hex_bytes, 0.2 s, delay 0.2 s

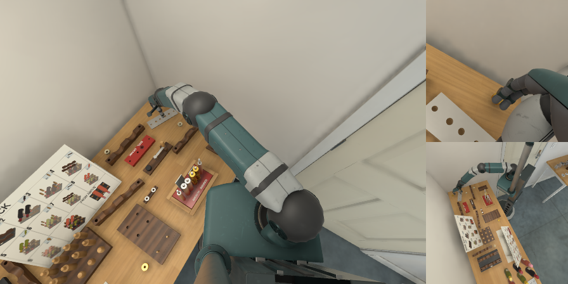R -296 848 612, 0 100 0, -63 0 78, 70, tips 15 4 125, 23 89 126, 6 89 125. Base. Head 4 64. Camera 929, 0 90 44, 100 0 0

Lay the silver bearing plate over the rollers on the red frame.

7E4800964800800800451800800800800800800800800800800800800800800
